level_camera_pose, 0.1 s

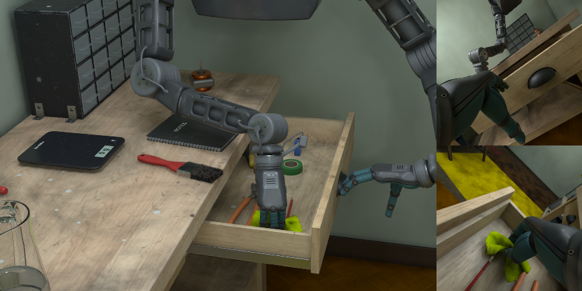R 95 874 1368, 0 98 20, -2 20 -98, 0, tips 18 43 123, 22 56 127, 6 51 125, -13 47 122. L 314 851 1422, -47 87 13, 84 48 -25, 96, tips 15 12 123, 21 -106 124, 4 -106 125, -13 -107 122. Camera 1637, -2 44 90, 100 4 0
R524718592500598520498520402000t500500500i500500500m500500500r500500500 L578713606453587513584548475096t500500500i500500500m500500500r500500500

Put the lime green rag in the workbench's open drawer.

R524720592500598520498520402000t502525487i498481491m498497496r499508501 L578719606454588513584548475096
